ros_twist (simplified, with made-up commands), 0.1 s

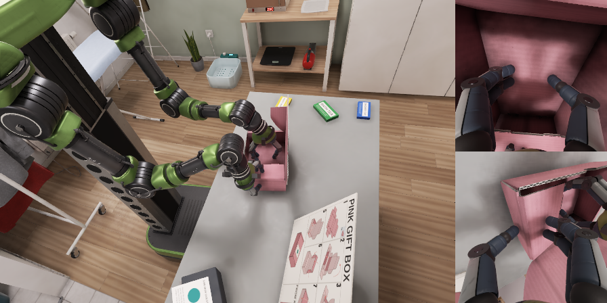R 559 -84 957, 21 48 -85, -7 88 47, 40, tips 0 -29 146, 12 31 147, -12 26 146. L 561 56 900, -2 -12 -99, 100 9 -3, 53, tips 0 36 145, 12 -34 146, -12 -35 147. Base. Camera 709 -564 1769, -28 57 -78, 96 21 -19

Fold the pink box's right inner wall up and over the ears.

right_twist: {linear: {x: -0.004, y: -0.007, z: -0.058}, angular: {x: 0.15, y: 0.00, z: 0.03}}
right_gripper: {position: 0.033}
right_thumb: {thumb_x: 0.000, thumb_y: 0.000, thumb_z: 0.000}
right_index: {index_x: 0.000, index_y: 0.000, index_z: 0.000}
right_middle: {middle_x: 0.000, middle_y: 0.000, middle_z: 0.000}
left_twist: {linear: {x: 0.000, y: 0.000, z: 0.000}, angular: {x: 0.00, y: 0.00, z: 0.00}}
left_gripper: {position: 0.057}
left_thumb: {thumb_x: 0.000, thumb_y: 0.000, thumb_z: 0.000}
left_index: {index_x: 0.000, index_y: 0.000, index_z: 0.000}
left_middle: {middle_x: 0.000, middle_y: 0.000, middle_z: 0.000}
cmd_vel: {linear: {x: 0.000, y: 0.000}, angular: {z: 0.00}}
